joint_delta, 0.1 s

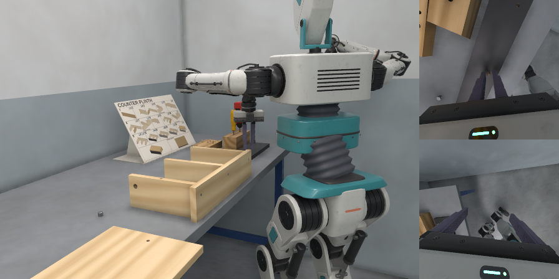R joints 102 65 -74 118 -72 111 -62, 360 -290 247, 0 0 -100, -87 -49 0, 124. L joints 90 38 -101 120 -95 81 -112, 366 127 48, 0 0 -100, -25 -97 0, 20. Torso joints 313. Base. Camera -1020 762 420, 93 -30 -21, -31 -95 -3

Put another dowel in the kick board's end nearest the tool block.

L514503513504521514498500 B500500500
